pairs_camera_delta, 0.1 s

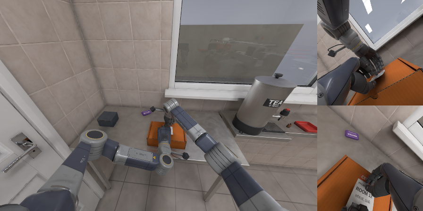R 59 138 744, -1 89 45, 11 -44 89, 2, tips 15 38 124, 21 53 125, 4 55 125, -12 57 122, -28 59 110. L 52 173 673, 4 16 99, -5 99 -15, 14, tips 16 -32 124, 22 -61 125, 4 -61 125, -12 -57 121, -28 -62 110. Base. Camera 626, 0 -83 -56

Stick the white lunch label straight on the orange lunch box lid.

R: position x=+0 y=+5 z=+3 rotation rx=-0.4 ry=+0.1 rz=-0.1 grip=+7 thumb thumb_x=+0 thumb_y=-1 thumb_z=+0 index index_x=+1 index_y=+11 index_z=+3 middle middle_x=+0 middle_y=+3 middle_z=+2 ring ring_x=+0 ring_y=+0 ring_z=+0 little little_x=+0 little_y=+1 little_z=+0 | L: position x=+0 y=+0 z=-1 rotation rx=-0.1 ry=+0.1 rz=+0.0 grip=+8 thumb thumb_x=-2 thumb_y=+6 thumb_z=-1 index index_x=-1 index_y=-2 index_z=+0 middle middle_x=+0 middle_y=-2 middle_z=+0 ring ring_x=+0 ring_y=-6 ring_z=+0 little little_x=+1 little_y=-3 little_z=-1 | base forward=+0 left=+0 turn_left=+0.0
